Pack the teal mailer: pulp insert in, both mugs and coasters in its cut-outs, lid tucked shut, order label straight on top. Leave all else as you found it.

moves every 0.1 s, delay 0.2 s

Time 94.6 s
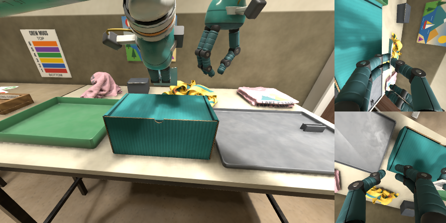C529 R528517337501600508406504465020t500481645i512518647m488518647e580461281 L496517330505557582504418557000t500508645i512495645m488495646e419486292 E506529

R462510504 L499518486495500500500e502492502
R463511503 L499519489491500500500e501491502
R466512502500500501500 L499518493491500501500e500496501
R470514500 L499518494492500501500e500503499
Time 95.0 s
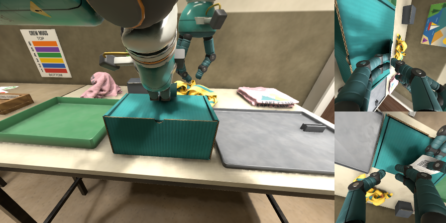C529 R513521339501600507406504465020t500481645i512518647m488518647e565463284 L496525324505561579503421561000t500508645i512495645m488495646e420482293 E506529

R475517496 L500517495495500500500
R480517494 L500513496
R487516495 L500508498
R493513497
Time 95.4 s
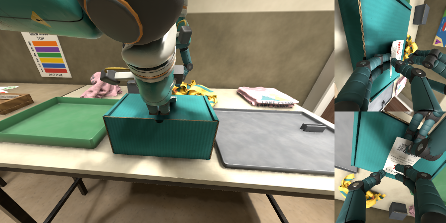C529 R500527338501600507406503465020t500481645i512518647m488518647e556467285 L495533322504568573503427568000t500508645i512495645m488495646e420485292 E506529

R497511499
R499511500
R500511500
R500510499
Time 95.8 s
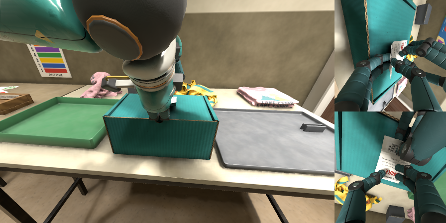C529 R498533337501600508406503465020t500481645i512518647m488518647e554470285 L495534321504568573503427568000t500508645i512495645m488495646e420485292 E506529

R501507500
hold
R501505500
hold
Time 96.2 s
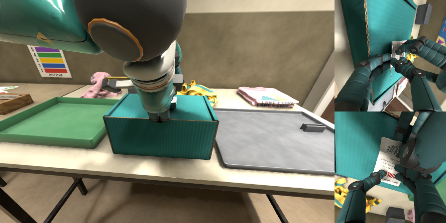C529 R497535337500600507406503465019t500481645i512517646m488518647e554471285 L495535322504568573504427568000t500508645i512495646m488495646e420485292 E506529

Ri500501502 Lt500492496i500506497m500506497
R501507500i500502502 L500497500t500497499i500502499m500502499
R501509500 L500495502t500501500i500499500m500499500
R501510500t500500501 L501493504t500502500i500498500m500498500
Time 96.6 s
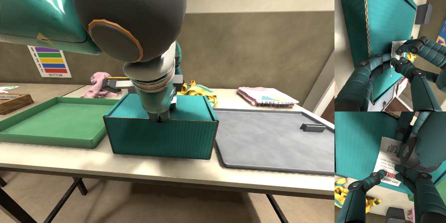C529 R497535337500600507406503465019t500481645i512517646m488518647e554471285 L495535322504568573504427568000t500508645i512495646m488494646e420485292 E506529

R501511500 L501493504t500504500i500497500m500497500
L500494502t500505500i500496500m500497500
Ri500503503 L500496499t500507500i500492499m500492499
L500497497t500506500i500492499m500492499
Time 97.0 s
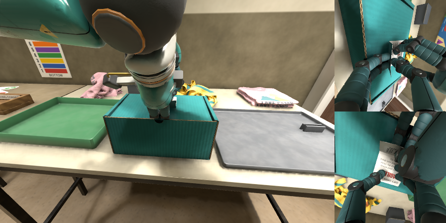C528 R497536337500600508406503465019t500481645i512517646m488518646e554472285 L495533323504568573504427568003t500511645i512491647m488490647e420484292 E506529

Ri500504503 L500497497i500493499m500494499
Rt500500501 L500496496m500497499
L500496496i500499498
Ri500505503 L500497495m500501499
